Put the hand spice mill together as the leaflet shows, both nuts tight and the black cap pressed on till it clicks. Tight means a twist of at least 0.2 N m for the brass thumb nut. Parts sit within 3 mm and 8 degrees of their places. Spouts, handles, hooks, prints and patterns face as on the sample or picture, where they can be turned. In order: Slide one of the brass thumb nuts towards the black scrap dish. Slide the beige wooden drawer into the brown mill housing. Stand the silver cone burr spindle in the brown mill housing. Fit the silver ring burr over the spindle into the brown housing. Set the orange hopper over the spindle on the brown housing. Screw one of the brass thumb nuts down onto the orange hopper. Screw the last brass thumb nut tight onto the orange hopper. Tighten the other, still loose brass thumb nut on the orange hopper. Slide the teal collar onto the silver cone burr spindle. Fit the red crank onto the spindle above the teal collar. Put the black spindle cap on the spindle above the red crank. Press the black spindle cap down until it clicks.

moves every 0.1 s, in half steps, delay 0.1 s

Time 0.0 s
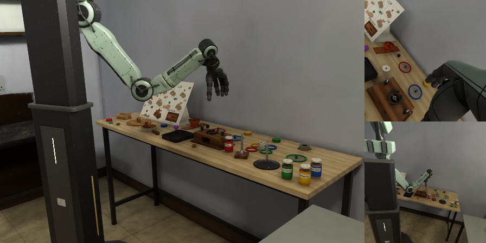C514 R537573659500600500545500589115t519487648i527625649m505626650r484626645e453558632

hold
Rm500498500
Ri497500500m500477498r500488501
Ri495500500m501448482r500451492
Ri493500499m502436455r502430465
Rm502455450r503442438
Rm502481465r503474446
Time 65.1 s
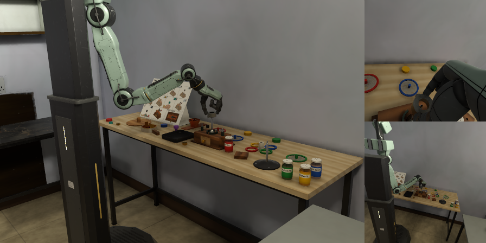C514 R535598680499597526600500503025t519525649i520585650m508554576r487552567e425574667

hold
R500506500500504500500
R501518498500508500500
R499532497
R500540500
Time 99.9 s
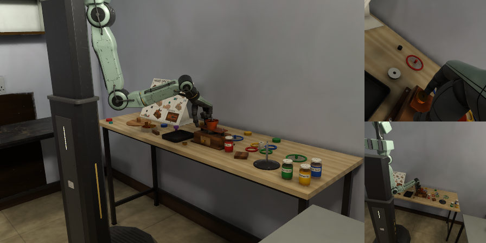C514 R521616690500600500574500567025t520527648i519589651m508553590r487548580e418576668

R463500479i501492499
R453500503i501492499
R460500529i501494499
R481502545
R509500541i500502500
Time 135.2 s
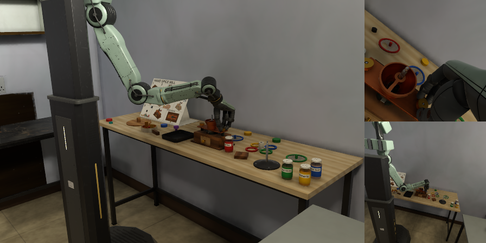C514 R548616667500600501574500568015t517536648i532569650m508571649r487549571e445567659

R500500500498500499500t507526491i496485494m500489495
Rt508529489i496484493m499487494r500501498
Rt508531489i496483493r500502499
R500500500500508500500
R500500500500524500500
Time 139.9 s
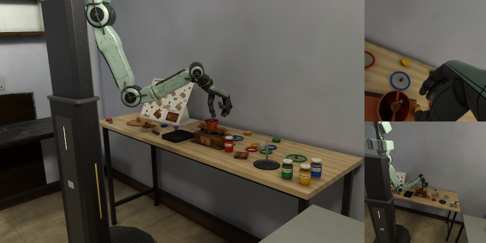C514 R543599672500600500594500534033t519530648i530582650m509582650r487549580e435572665

R477492526502464501500
R477494526502464501500
R477496526502464501500
R477498526502464501500
R477500526500464500500
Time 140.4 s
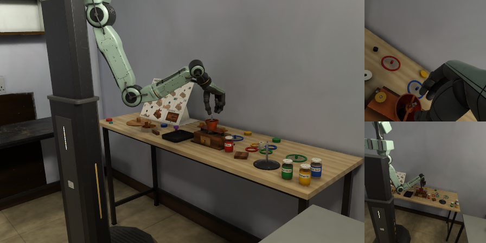C514 R536597679500600500577500564033t519530648i530582650m509582650r487549580e436571665

R477502526499464502500
R479504527501464503500
R479506527502464501500
R477508526500464500500
R477512526500466500500
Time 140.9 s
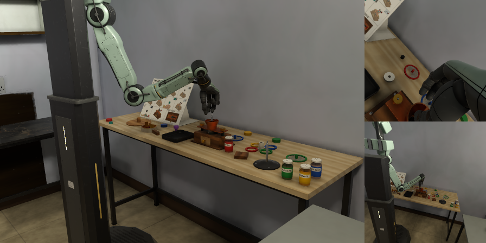C514 R530598687500600500550500587033t519530648i530582650m509582650r487549580e439570665

R477516526502466501500
R478522524502464501500
R482530522499464502500
R484538518499464502500
R489542514502468501500
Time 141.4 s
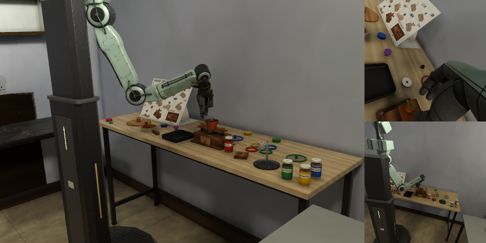C514 R524604693500600499517501599033t519530648i530582650m509582650r487549580e441570666

R493546507502476501500
R496544502500484500500
R500534500
R500520500
R500508500
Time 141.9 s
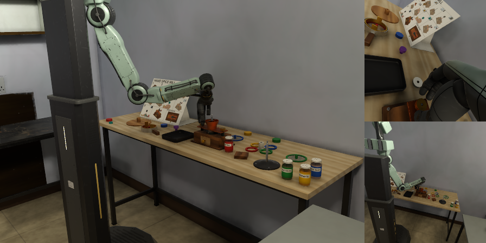C514 R523615695500600500501500600033t519530648i530582650m509582650r487549580e443569667

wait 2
Rt500501500i500498500m500499500
Rt500504500i500494500m500495500
Rt500504500
Rt500504500i500494500m500495500
Rt500504500i500494500m500495500
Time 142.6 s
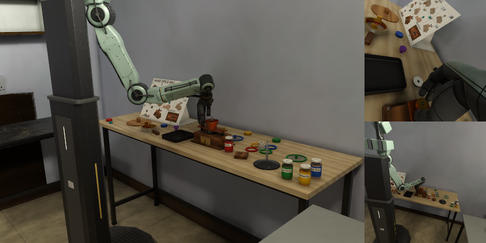C514 R523616695500600500501500600026t519533649i530577650m509578650r487549580e442569667

Rt500499500i500494500m500495500
Ri500494500m500495500
Ri500499499m500495500
Rm500495500
Rt501512498i499492498m499496498r500500499
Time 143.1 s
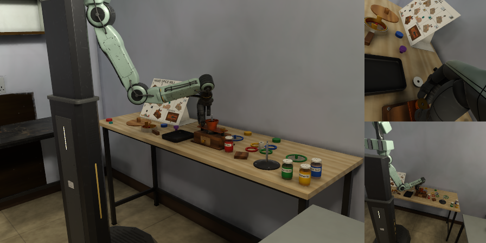C514 R523616695500600500501500600020t519533649i531572651m509572650r487549580e442569667

Rt502521494i498487496m499492495r500500496
Rt502526492i498485495m499489494
R498500499500504500500t502521494i498487496m499491496r500500496
R500500500500522500500r500500497
R500500500500544500500t502522493i497487495r500500497
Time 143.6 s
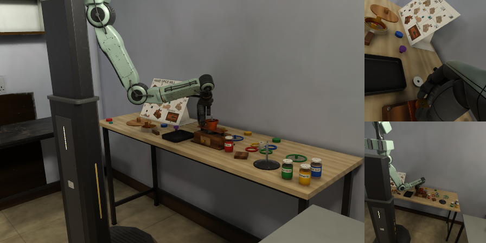C514 R523616695500600500502500600015t519536648i532570650m508570649r487549576e442569667

R498500499500554500500t503522493r500500497
R500500500500550500500t504521493m500492496r500501497
R500500500499530497500t506523492i497487495m500489495r500501497
R500500500499510497500t507522493m500490495r500501497
R501500498500502500500r500501497
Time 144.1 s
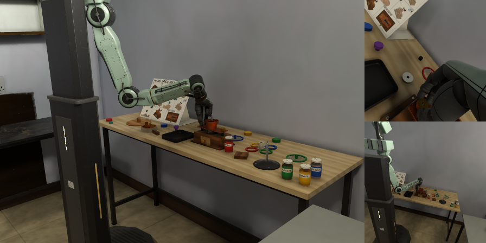C514 R522616695500600500541500591015t516536648i532569650m508571649r487550571e430573667

Rt508525492i496486495m500489495
R500500500500502500500t508530490i496484494m499487494r500502499
R500500500500516500500t508530489
R500500500500530500500
R500500500498536499500i496483493
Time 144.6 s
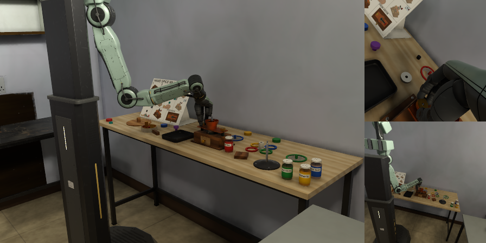C514 R523616695500600501546500589015t517536648i531569650m507570649r487552568e429573667

R500500500498536499500
R500500500500536500500
R500500500500538500500
R500500500500538500500t510529489
R500500500500536500500
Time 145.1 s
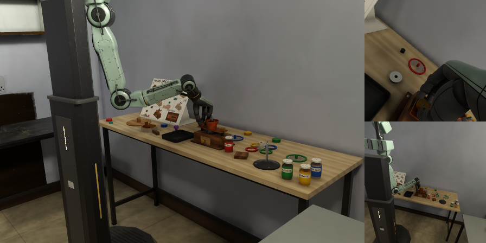C514 R523616695500600500573500568015t515536648i531569650m507571649r487552568e420575669

R501500498498536499500t513529490
R501500498498536499500
R501500498500538500500
R500500500500536500500
R500500500498522499500t514530489i496483493
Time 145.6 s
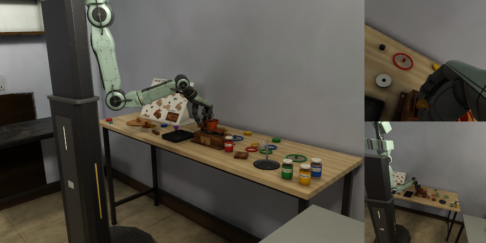C514 R523616695500600500592500539015t514536648i531569650m507571649r487552568e413576669

hold
R501498498500502500500
Rt516530489
Rt513522494i497487495m500489496
Rt504508499i499496499m500496499
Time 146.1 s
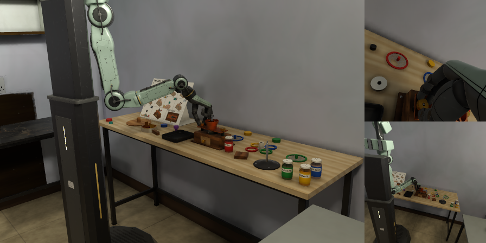C514 R523616695500600500595500531015t514537648i531568650m507571649r487552568e412576669

Rt500499500i500501500m500500499
Rm500500499
Ri500501500m500501500
R498500499t501500499m500501500
Rt501498499i499502499m500503500
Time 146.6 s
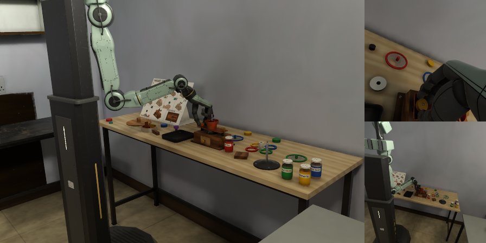C514 R523616695500600500595500530019t513534648i532571650m507573650r487552568e412576669

Rt503494500i500508499m500506500r500498503
Rt504492501i500514499m501509500r500497507
Rt504495501i499512500r500497508
Rt503499501i499505500r500499507
Rm500502500r500499505
